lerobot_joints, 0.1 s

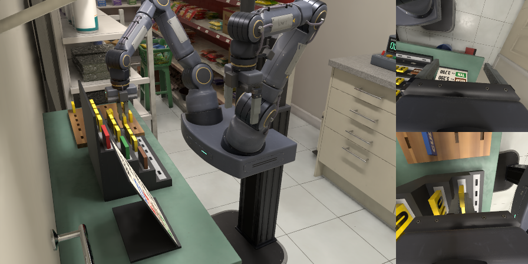R joints 2 22 18 110 -31 58 -50, 410 -163 146, 0 0 -100, -99 11 0, 11. L joints 22 -22 5 105 -17 91 -18, 241 360 331, 0 0 -100, 0 100 0, 110. Torso joints 509. Base. Camera 788 1098 724, -44 -78 -45, -87 49 0
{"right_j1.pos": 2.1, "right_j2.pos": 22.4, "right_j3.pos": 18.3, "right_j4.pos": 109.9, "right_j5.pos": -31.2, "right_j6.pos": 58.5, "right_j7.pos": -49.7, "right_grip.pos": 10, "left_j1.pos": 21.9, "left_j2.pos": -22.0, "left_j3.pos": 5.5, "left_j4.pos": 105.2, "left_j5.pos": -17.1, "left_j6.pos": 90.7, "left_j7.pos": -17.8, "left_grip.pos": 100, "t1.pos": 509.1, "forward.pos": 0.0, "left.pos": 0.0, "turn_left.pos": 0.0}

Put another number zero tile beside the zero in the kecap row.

{"right_j1.pos": 2.1, "right_j2.pos": 22.6, "right_j3.pos": 18.2, "right_j4.pos": 110.1, "right_j5.pos": -31.4, "right_j6.pos": 58.1, "right_j7.pos": -49.7, "right_grip.pos": 0, "left_j1.pos": 21.9, "left_j2.pos": -22.0, "left_j3.pos": 5.5, "left_j4.pos": 105.2, "left_j5.pos": -17.1, "left_j6.pos": 90.7, "left_j7.pos": -17.8, "left_grip.pos": 100, "t1.pos": 509.1, "forward.pos": -0.1, "left.pos": -0.2, "turn_left.pos": 0.0}
